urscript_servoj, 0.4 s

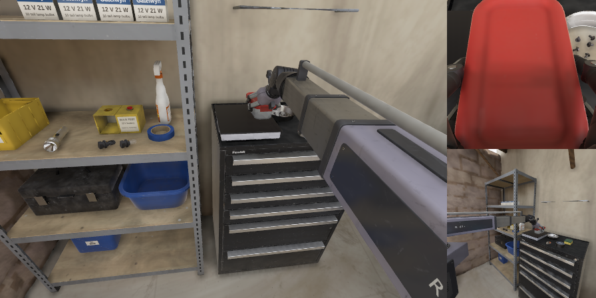R joints 50 109 147 7 -40 80, 653 -700 113, 55 -54 -64, -70 -72 0, 93, tips 18 -56 147, 18 53 147, -18 43 147, -18 -45 147. Torso joints 902. Camera 267 67 436, 51 -67 -55, -79 -62 2
servoj([0.8812, 0.109, 0.147, 0.1244, -0.7057, 1.4021])
rq_move(67)
set_thumb([0.018, -0.056, 0.147])
set_index([0.018, 0.053, 0.147])
set_middle([-0.018, 0.043, 0.147])
set_ring([-0.018, -0.045, 0.147])
set_torso([0.902])

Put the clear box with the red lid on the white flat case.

servoj([0.8086, 0.112, 0.149, 0.0371, -0.6973, 1.5274])
rq_move(97)
set_thumb([0.018, -0.045, 0.148])
set_index([0.018, 0.034, 0.147])
set_middle([-0.018, 0.029, 0.146])
set_ring([-0.018, -0.029, 0.146])
